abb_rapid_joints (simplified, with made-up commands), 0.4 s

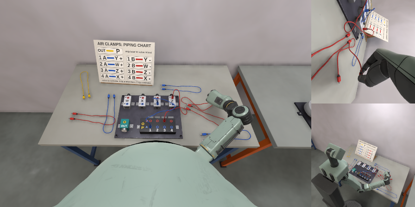R joints 50 20 90 53 -76 -123, 619 -371 111, 68 -41 -61, 53 85 2, 0, tips 20 43 149, 22 71 151, 8 54 76, -13 52 67. Torso joints 702. Base. Head 0 56. Camera 101 0 810, 56 0 -83, 0 -100 0
MoveAbsJ [49.9,19.7,89.6,53.2,-76.1,-123.2], v10, fine, tool0;
g_MoveTo 0.0;
Set_thumb [19.8,43.5,148.5];
Set_index [21.8,70.9,151.0];
Set_middle [8.2,54.2,75.8];
Set_ring [-13.4,52.1,67.4];
Set_torso [702.3];
Set_base [0.0,0.0,0.0];
Set_head [0.1,56.0];

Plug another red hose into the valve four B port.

MoveAbsJ [45.6,20.8,100.3,39.9,-84.9,-97.0], v150, fine, tool0;
g_MoveTo 0.2;
Set_thumb [20.6,54.5,145.0];
Set_index [22.8,59.9,147.0];
Set_middle [8.2,53.4,76.5];
Set_ring [-13.4,52.2,67.4];
Set_base [-0.1,0.0,0.0];
